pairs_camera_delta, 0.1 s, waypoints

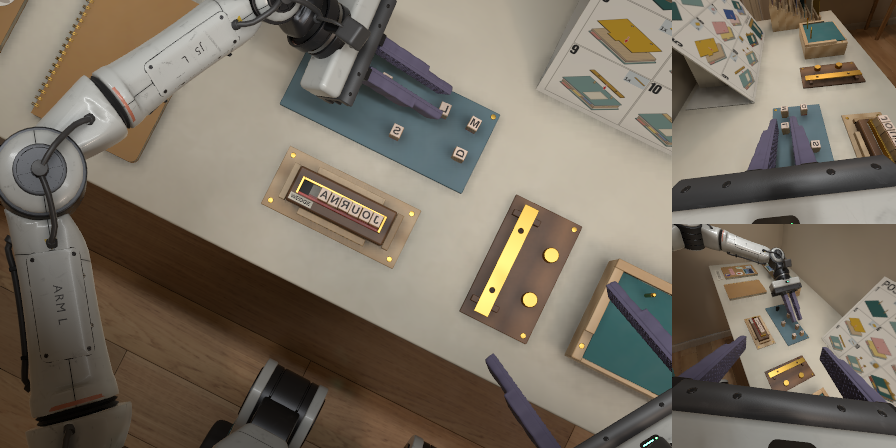R 218 107 1047, -42 -64 65, 86 -51 5, 128. L 116 -148 1262, 72 36 59, -39 92 -8, 20. Base. Camera 1303, 0 -8 -100

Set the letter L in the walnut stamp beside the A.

L: position x=+4 y=+2 z=+10 | base forward=+0 left=+0 turn_left=+0.0
